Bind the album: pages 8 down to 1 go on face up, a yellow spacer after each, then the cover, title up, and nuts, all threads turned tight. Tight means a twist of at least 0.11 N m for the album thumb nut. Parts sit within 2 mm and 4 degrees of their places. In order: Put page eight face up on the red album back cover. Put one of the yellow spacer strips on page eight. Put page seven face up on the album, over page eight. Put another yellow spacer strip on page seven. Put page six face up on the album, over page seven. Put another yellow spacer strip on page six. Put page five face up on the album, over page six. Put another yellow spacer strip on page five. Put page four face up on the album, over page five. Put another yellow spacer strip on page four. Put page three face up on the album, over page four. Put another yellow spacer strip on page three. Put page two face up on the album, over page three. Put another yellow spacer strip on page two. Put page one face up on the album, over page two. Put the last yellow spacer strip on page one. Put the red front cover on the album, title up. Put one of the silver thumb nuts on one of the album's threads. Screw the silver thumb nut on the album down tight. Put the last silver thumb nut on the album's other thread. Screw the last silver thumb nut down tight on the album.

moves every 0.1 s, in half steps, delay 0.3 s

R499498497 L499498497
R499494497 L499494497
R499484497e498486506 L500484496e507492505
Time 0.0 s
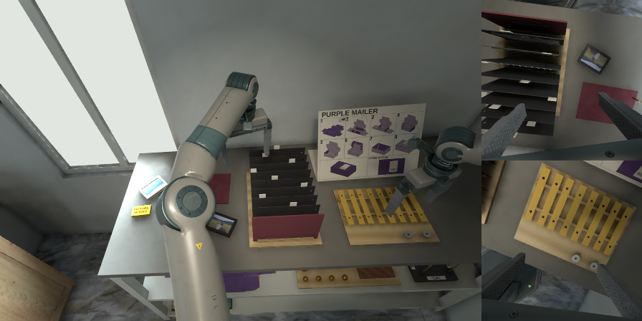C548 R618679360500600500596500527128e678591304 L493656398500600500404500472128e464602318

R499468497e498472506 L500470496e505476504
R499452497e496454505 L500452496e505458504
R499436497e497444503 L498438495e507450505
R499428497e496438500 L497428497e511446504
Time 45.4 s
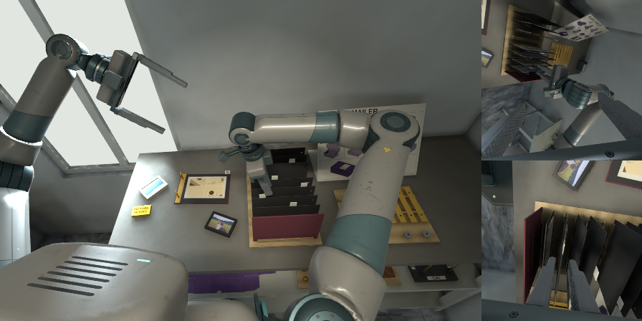C548 R510672376525597497499504600023e575601358 L448597390582555485555428542126e349608346

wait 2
R506522496
R514548492
R523576492498500499500
R526588493
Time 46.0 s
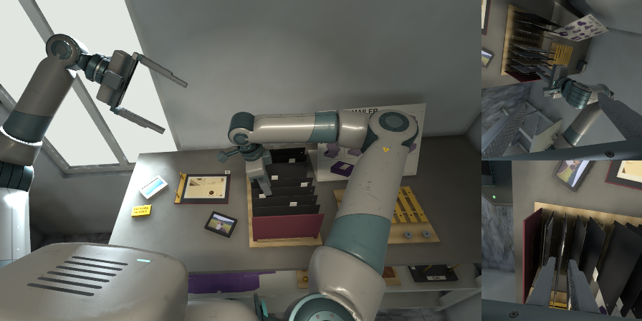C548 R509672377525597497499504600023e575602359 L448597390582555485555428542126e349608346

R524586494e517546496
R522576494
R513552494
hold
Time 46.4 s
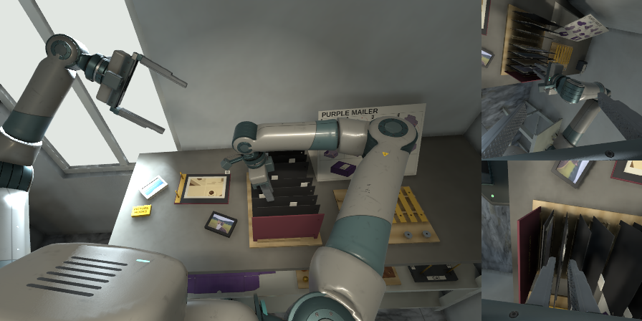C548 R512682376525597496499504600023e577607358 L448597390582555485555428542126e349608346

hold
R501502498502500501477
hold
hold
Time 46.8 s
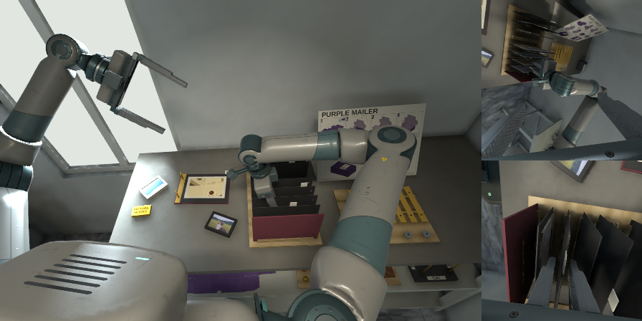C548 R515692375526597496499505600023e579612357 L448597390582555485555428542126e348608345

R500498496
R500498496498500499500
hold
hold
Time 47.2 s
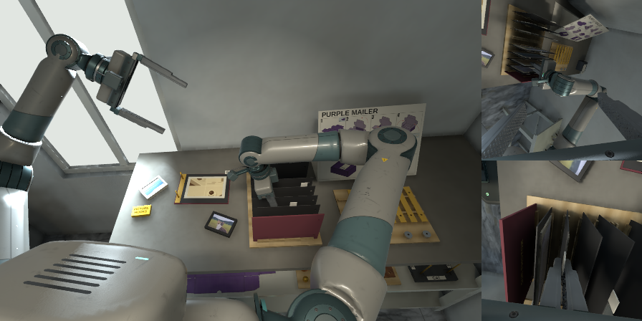C548 R515692376525597497499503600004e579612357 L448597390582555485555428542126e348608345

R499476497 L509510504501500498500
R496450499 L523526513501502498500
R493422502 L539544520501502496500
R486402503 L551554524501504496500
R479380505 L553552519
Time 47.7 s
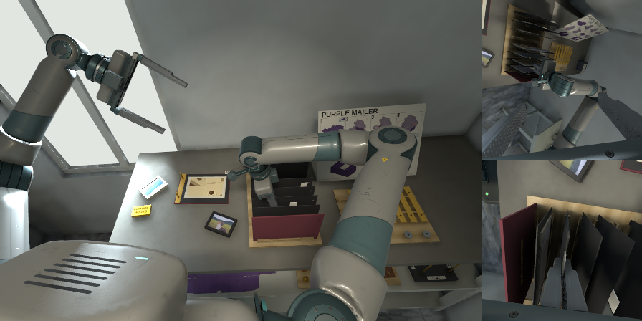C548 R515692376525597497499503600004e579612357 L449597391583555485555428542126e348608346

R470360505e468416505 L546542509
R464346503e460386499 L532526502
R461338502500498500500e457364489
R456336502502490505500e463366479 L504502495
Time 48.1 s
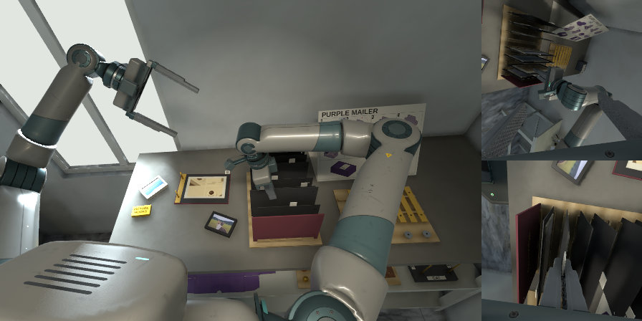C548 R513679376525597496499504600004e578605357 L456605394583553484555427541126e353613349

R452340507504478512500e475390475
R447358509505456526500e498430473
R442378511504436538500
R438394510506418550500
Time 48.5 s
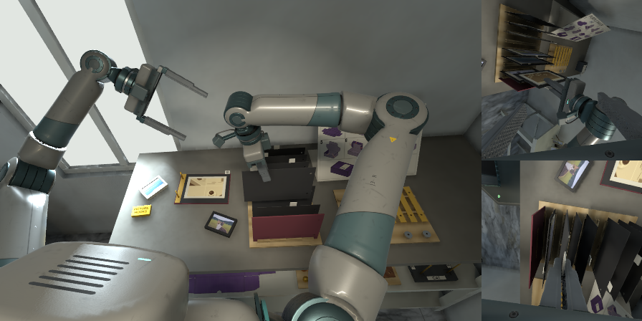C548 R508654377525597497497504600004e572586356 L460608395583553484555427540126e356616350

R435402511508406557500
R432404508509402559500
R431404505511400560500e535540492
R430402503511400560500e522548504
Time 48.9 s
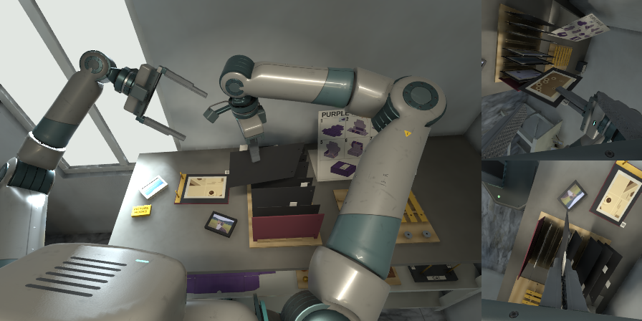C548 R497632380504600505463497593004e576579351 L459608395583553484554426540126e356616350

R433404501511400560500e507554516
R440410500508408555500e490552526
R449422497507420548500
R461438495506438539500
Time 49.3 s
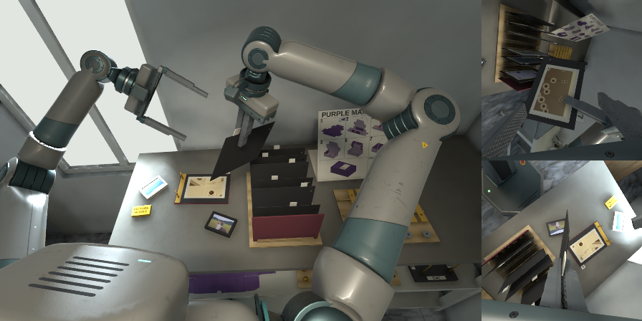C548 R488619381473596503428478565004e580583350 L460608395583553484555427540126e356616350

R472454495504456527500
R483470495504474517500
hold
hold
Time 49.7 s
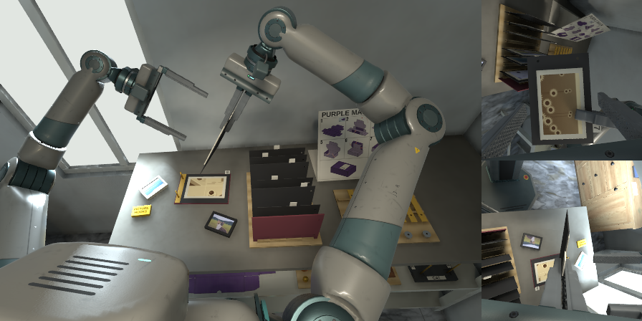C548 R480606381450586489416454527004e579590353 L460608395583553484555427540126e356616350

R497496497499498502500
hold
hold
hold
